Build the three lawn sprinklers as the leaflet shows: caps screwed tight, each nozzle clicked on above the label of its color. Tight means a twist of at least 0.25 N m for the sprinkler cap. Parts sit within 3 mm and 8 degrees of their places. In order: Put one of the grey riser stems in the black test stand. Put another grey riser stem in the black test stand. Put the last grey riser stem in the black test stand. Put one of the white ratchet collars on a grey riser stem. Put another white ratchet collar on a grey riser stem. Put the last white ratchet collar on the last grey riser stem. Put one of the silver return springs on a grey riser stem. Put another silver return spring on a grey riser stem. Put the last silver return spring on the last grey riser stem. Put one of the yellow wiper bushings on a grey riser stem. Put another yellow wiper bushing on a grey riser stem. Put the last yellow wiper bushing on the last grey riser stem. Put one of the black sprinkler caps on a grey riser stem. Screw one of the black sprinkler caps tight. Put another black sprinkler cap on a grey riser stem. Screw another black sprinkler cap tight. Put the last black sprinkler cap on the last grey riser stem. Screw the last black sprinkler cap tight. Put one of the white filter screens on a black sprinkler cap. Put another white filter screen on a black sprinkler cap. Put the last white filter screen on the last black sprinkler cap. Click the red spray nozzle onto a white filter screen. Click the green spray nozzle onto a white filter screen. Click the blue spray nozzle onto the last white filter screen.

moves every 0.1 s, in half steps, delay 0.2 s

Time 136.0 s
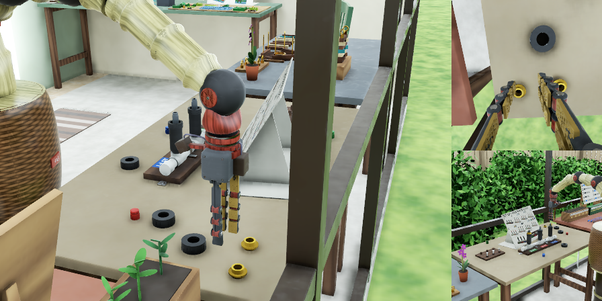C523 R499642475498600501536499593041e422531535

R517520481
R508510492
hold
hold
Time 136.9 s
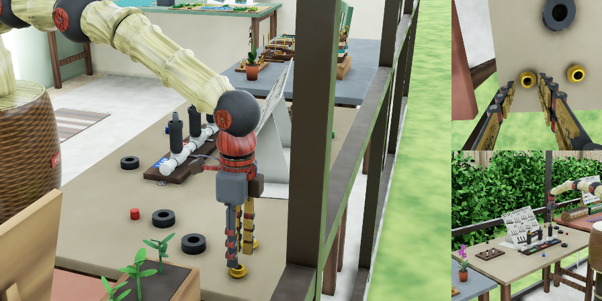C523 R502646471499600500536500593041e424543532

hold
hold
R497510503
R498520504
R499526502
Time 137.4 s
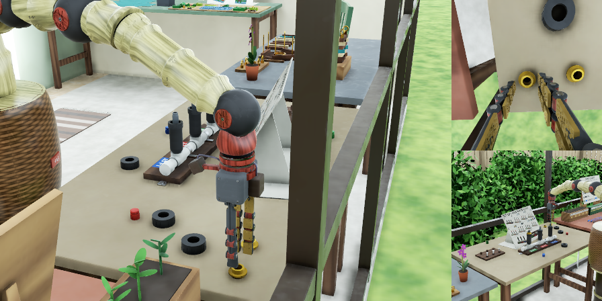C523 R502646471499600500536500593041e425543532

R499524502
R497518501
R497514503
hold
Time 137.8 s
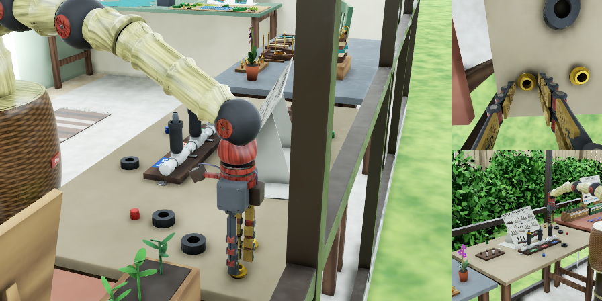C523 R502651471499600500536500593041e425547532

hold
R499498502500500500475
hold
hold
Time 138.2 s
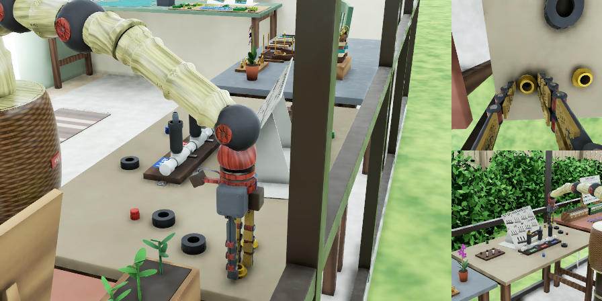C523 R502653471499600500536500593041e425548532

R497500503
hold
hold
hold
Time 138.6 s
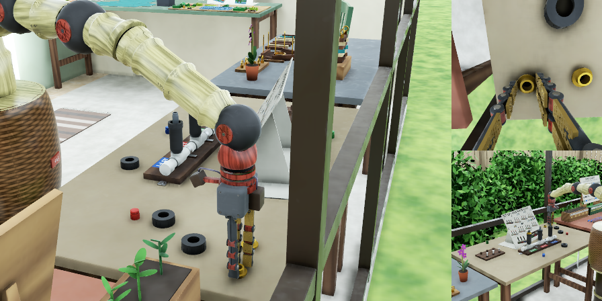C523 R502653471499600500536500593026e425548532

hold
hold
R497500501500500500490
hold
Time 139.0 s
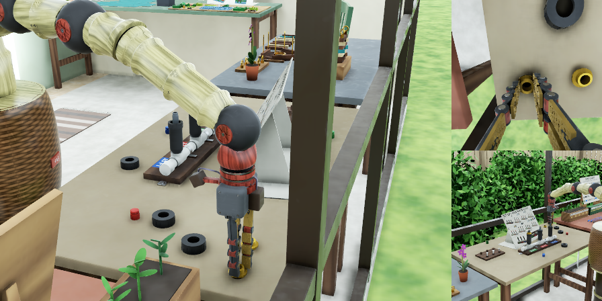C523 R502653471499600500536500593023e425548532

hold
R498500504
hold
hold
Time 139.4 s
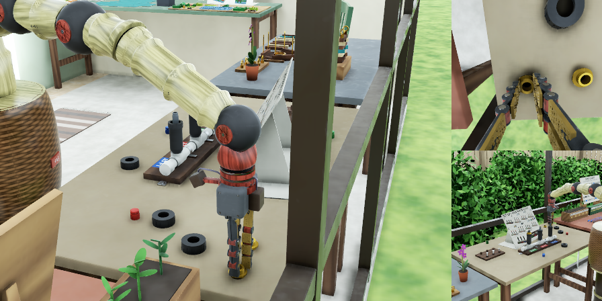C523 R502653470499600501536500593023e425549532

hold
hold
R494488508
R492476518
R488464538
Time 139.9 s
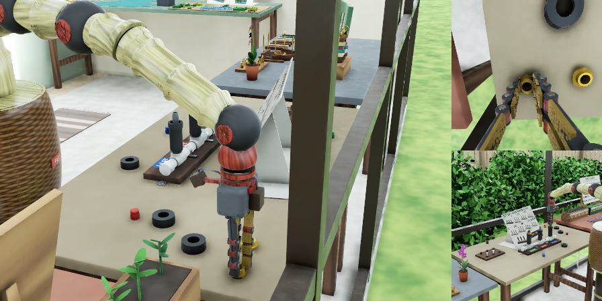C523 R502652471499600501536500593023e425547532

R479464560
R473460580
R470456591
R469456598
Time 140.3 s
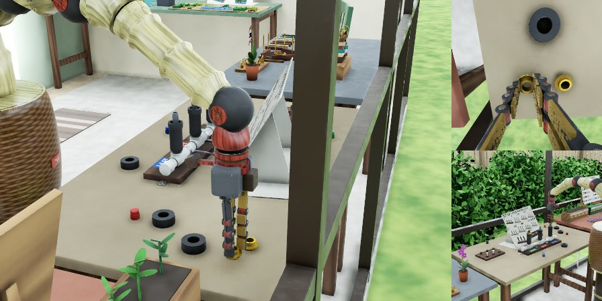C523 R498645482500600500536500593023e423527538

R467458597
R469458598
R469458598
R469460598
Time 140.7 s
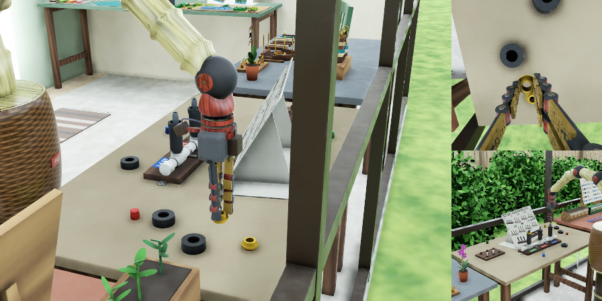C523 R492635503500600500536500593023e418507550

R468460600
R469460598
R469460598
R469462598
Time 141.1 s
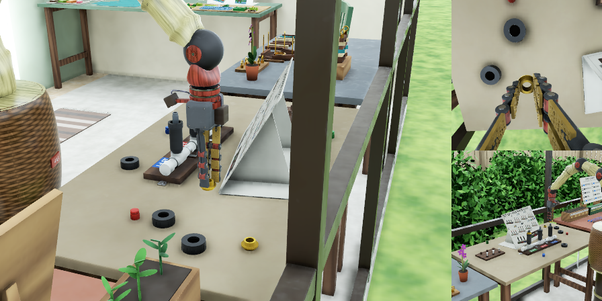C523 R485626524500600499536501593023e412492562

R469462598
R468464600
R468464600
R469464598
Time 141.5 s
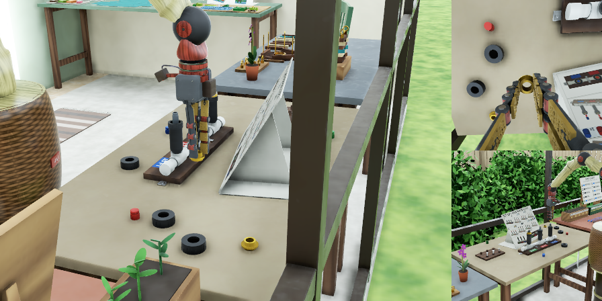C523 R479618545500600499536501593023e405481574

R469466598
R468466600
R470468600
R470470600
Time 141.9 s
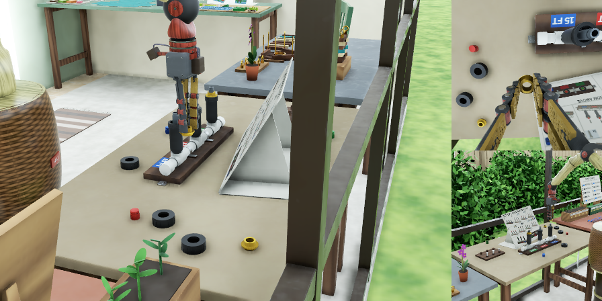C523 R471610569500600499536501593023e396472586

R469474598
R475480585
R480488568
R487500546
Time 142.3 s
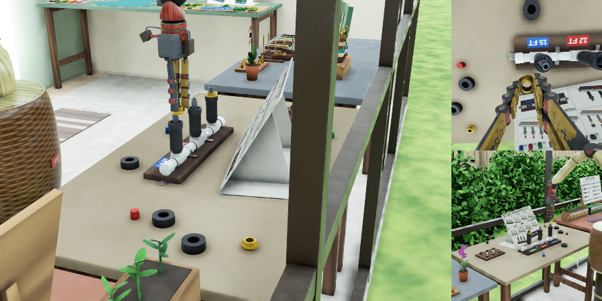C523 R466605587500600499536501593023e388466595

R492508529
R494508513
hold
hold
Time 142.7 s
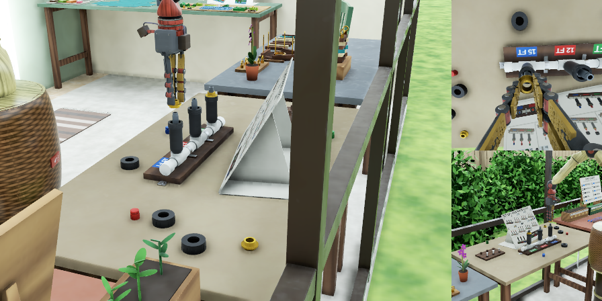C523 R464606594499600500536501593023e387466598

hold
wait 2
R499500497
R500500496
hold
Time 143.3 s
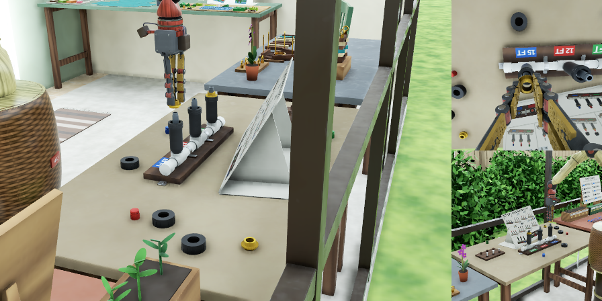C523 R464605594499600500536500593023e387466598

hold
hold
R497512501
R497520501
R498520499
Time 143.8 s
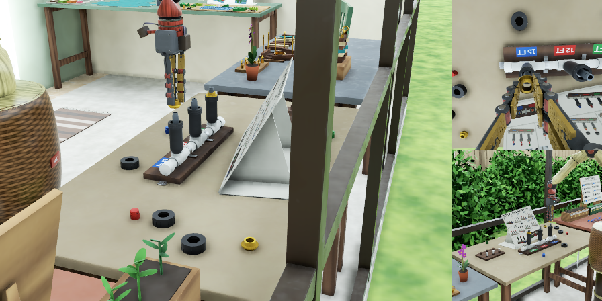C523 R464606594499600500536500593023e388466598

R498514499
R498512499
R498510499
R498510499
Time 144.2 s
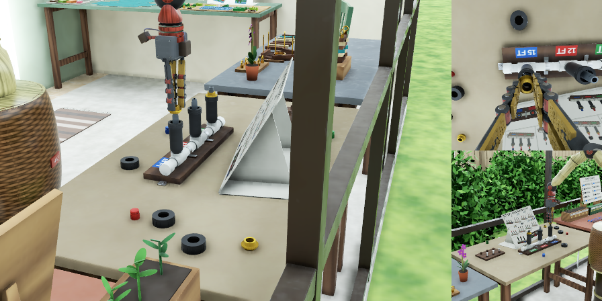C523 R464610594499600500536500593023e390467597

R498510499
R498510499
R498508499
R496506498
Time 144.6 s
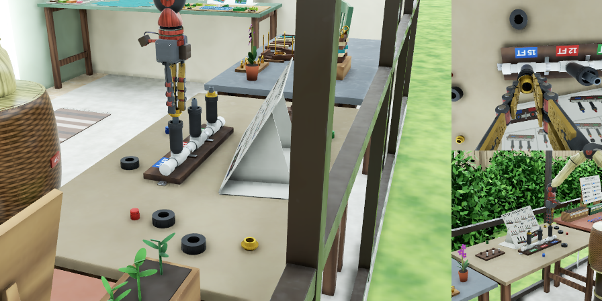C523 R464612594499600500536500593023e391468597

hold
hold
hold
R498508499
R498516499
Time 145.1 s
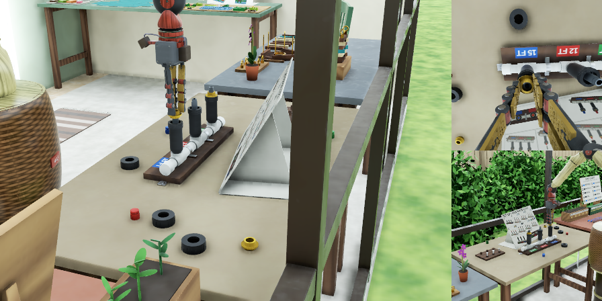C523 R464612594499600500536500593023e391468597

R498518499
R498514499
R498510499
R498506499
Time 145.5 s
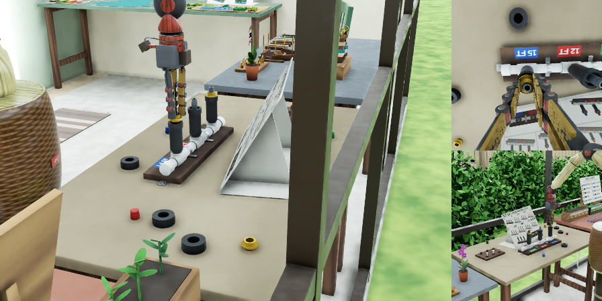C523 R464615594499600500536500593023e393470597

hold
R500502500
hold
R497500501
R496500500
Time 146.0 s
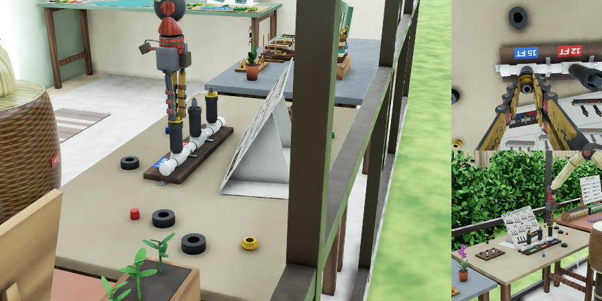C523 R464616594499600500536501593023e394470597

R494500499
R494502498
R497502497
R500502496
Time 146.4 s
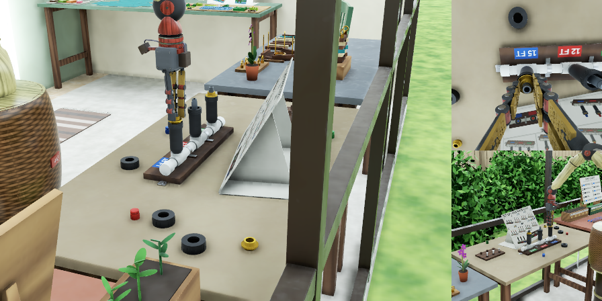C523 R464616594499600500536500593023e393470597

hold
R498502499
R498504499
R498504499
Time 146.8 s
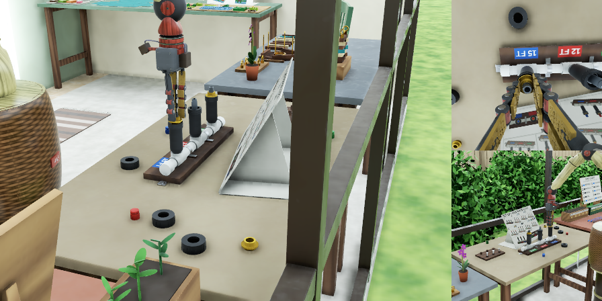C523 R464616594499600500536500593023e394470597

hold
hold
R498502499
R498504499500498500515
hold
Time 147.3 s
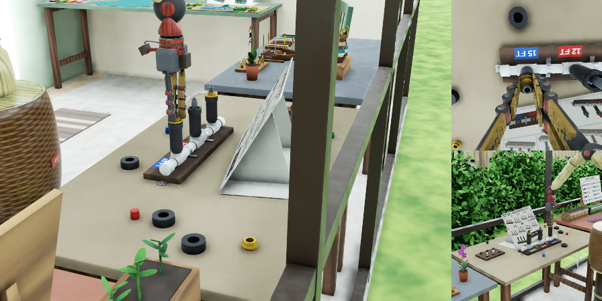C523 R464617594499600500536500593023e394471597

R498502499
hold
hold
hold
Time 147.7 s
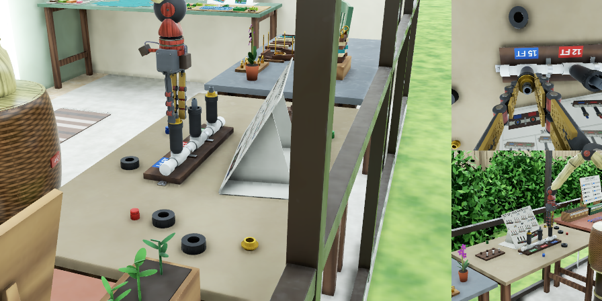C523 R464617594499600500535500594038e394471597

hold
hold
R498486499
R498468499
R501448494
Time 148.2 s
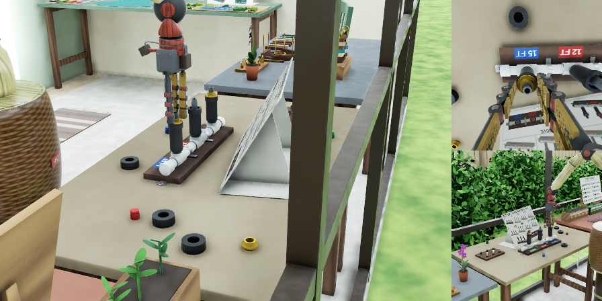C523 R464616594499600500535500594038e394470597

R504442480500500500503
R520452448
R535472417
R543498403
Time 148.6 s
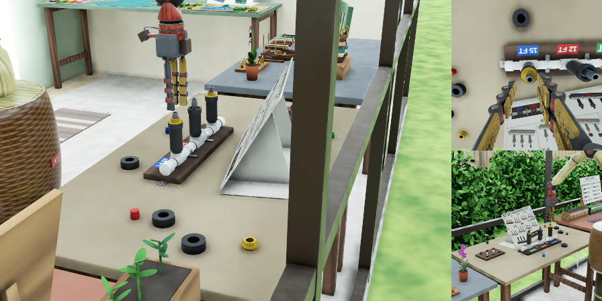C523 R466605589500600500535500594038e389466595

R545514400
R542524401
R542528403
R542532403
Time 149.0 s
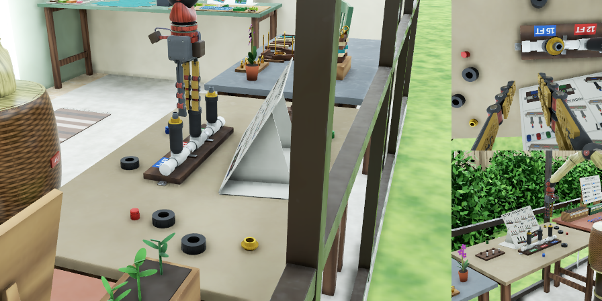C523 R476607568498600501535500594041e397472586

R541536404
R540540406
R542542407
R542544407496502498500
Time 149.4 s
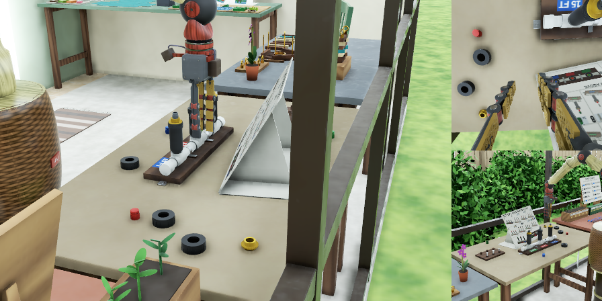C523 R486615545498600501535500594041e408481575

R540546406
R541546409
R540548411
R540552413
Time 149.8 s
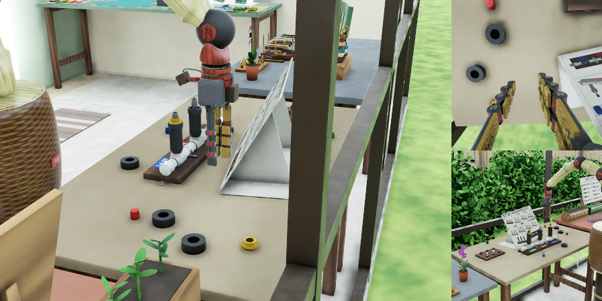C523 R494623527498600501536500593041e417495563

R540554413
R540556413
R537558418
R531554433
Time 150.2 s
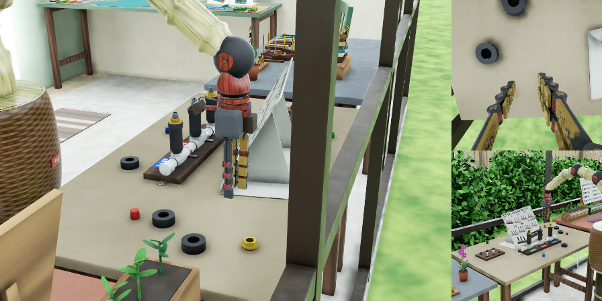C523 R503634508498600501536500593041e425513552

R524548449
R514538467
R507528483
R504514495
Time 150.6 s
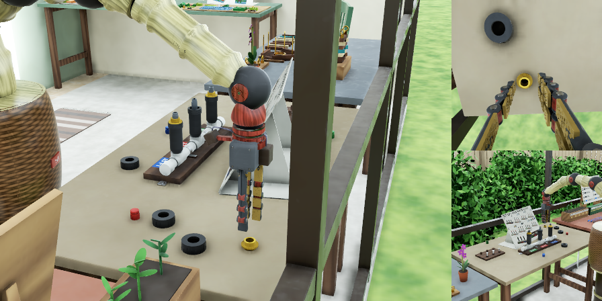C523 R508644495498600501536500593041e429530545

hold
hold
hold
hold
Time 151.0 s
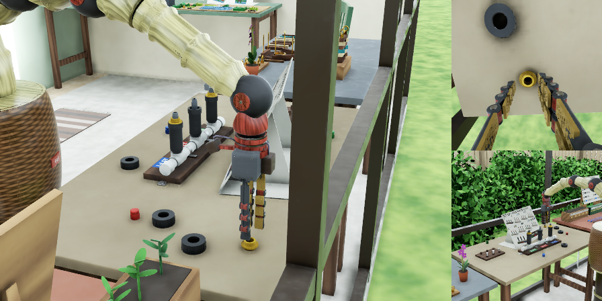C523 R509646495499600500536501593041e429532544

hold
R498500504
hold
R498500504
R498498504
hold
R498500504
R497510503
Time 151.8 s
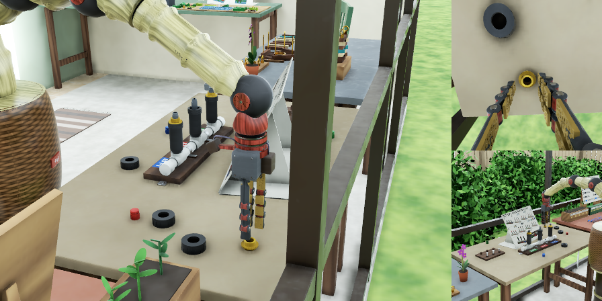C523 R509646495499600500536501593041e429531545

R497520503
R497526501
R499524502
R499518502
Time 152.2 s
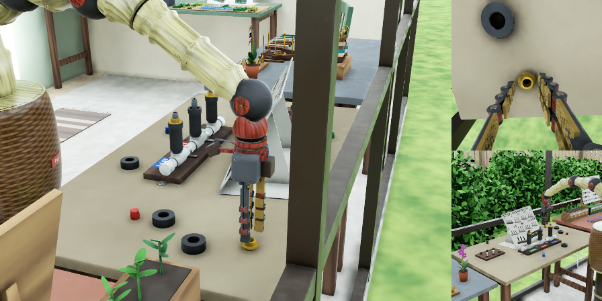C523 R509649495499600500536501593041e430534544

R499512502
hold
hold
R499500502501500498475
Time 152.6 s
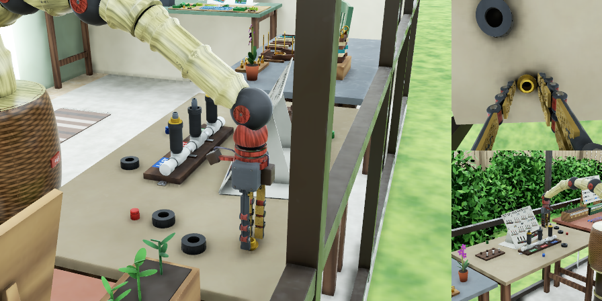C523 R509652495499600500536501593041e430536544

hold
R497500501500500500500
hold
hold
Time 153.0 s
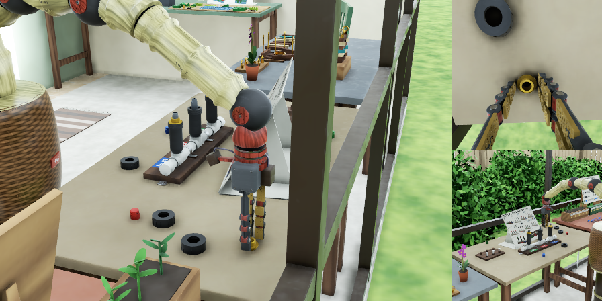C523 R509653495499600500536500593040e430536544

hold
hold
hold
hold
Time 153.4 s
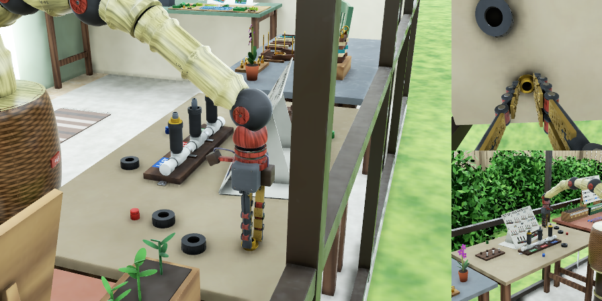C523 R509652495499600500536500593024e430536544

hold
R498500504500500500490
hold
hold
hold
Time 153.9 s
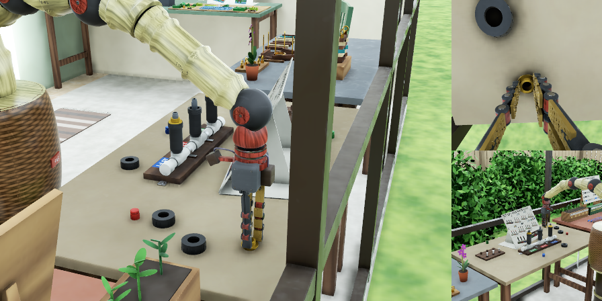C523 R509652495499600500536500593023e430536544

hold
hold
R494488508
R490476518
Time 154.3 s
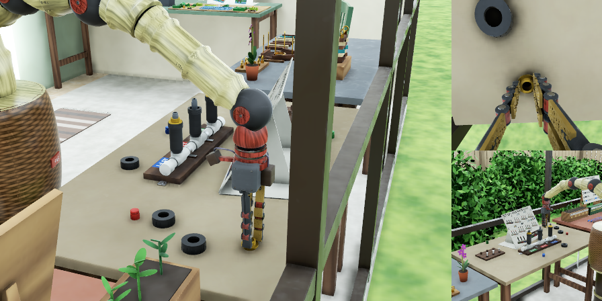C523 R509652495499600500536500593023e430536544

R483466539
R474466561
R466460579
R459456591
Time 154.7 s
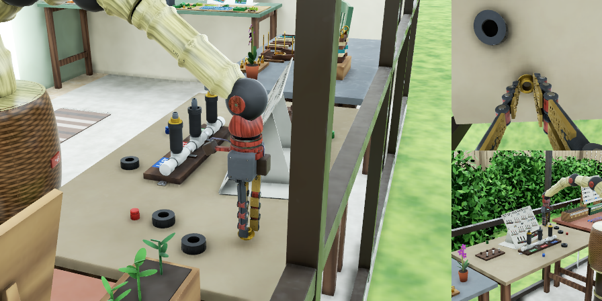C523 R506647503500600500536500593023e428524548

R458456597
R460458598
R462460599
R464460600
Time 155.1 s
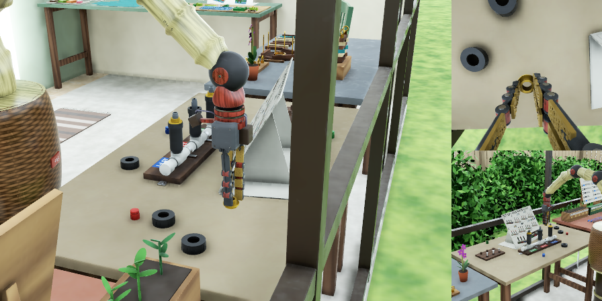C523 R498637523500600499536501593023e422505560

R464460600
R466460601
R468460601
R469460602
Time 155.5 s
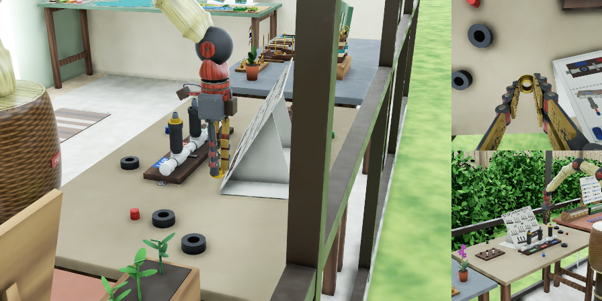C523 R491629544500600499536501593023e415491572

R471462603
R473464604
R475464605
R477464605
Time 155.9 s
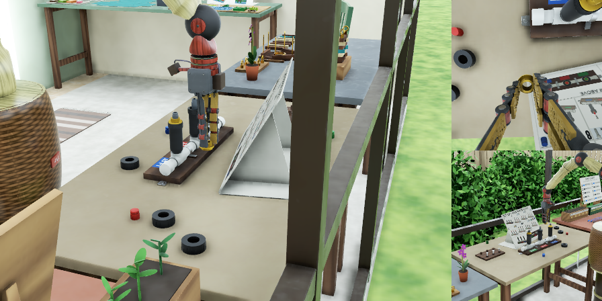C523 R484619569500600499536501593023e408481584

R479464604
R481466605
R485466607
R485468607
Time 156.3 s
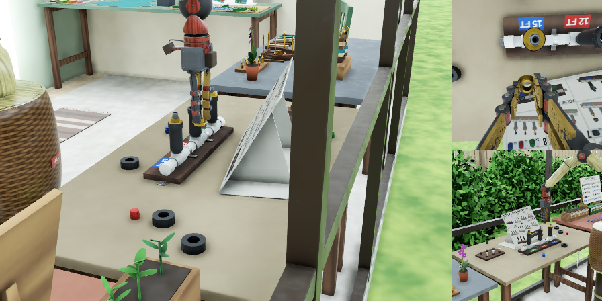C523 R480611591500600499536501593023e401474595

R485470607
R486474605
R489480593
R492488575
